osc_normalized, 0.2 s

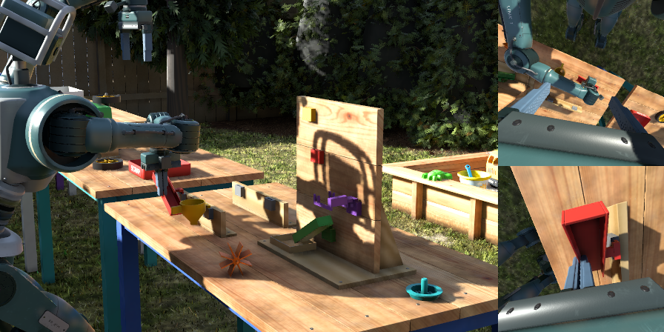R 459 63 89, 2 1 -100, 99 -17 1, 2. L 353 -6 498, 0 0 -100, 0 100 0, 110. Base. Camera -640 -1830 594, 59 78 -19, 80 -60 -1

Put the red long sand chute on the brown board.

[-0.002, -0.005, 0.100, 0.000, 0.000, 0.000, 1.00, 0.000, 0.000, 0.000, 0.000, 0.000, 0.000, -1.00, 0.000, 0.000, 0.000]
